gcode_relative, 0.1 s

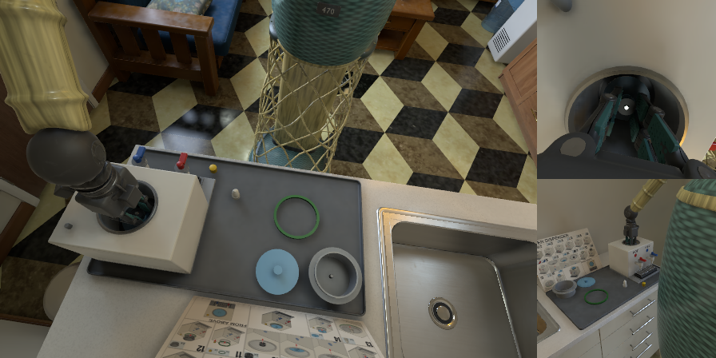R 792 -304 157, 0 0 -100, -100 0 0, 24. Base. Camera 919 -3 708, -46 -6 -88, -24 97 6

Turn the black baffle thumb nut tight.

G91 G1 X0.0 Y0.0 Z0.0 A0.1 B-0.1 C-9.0 S21.3
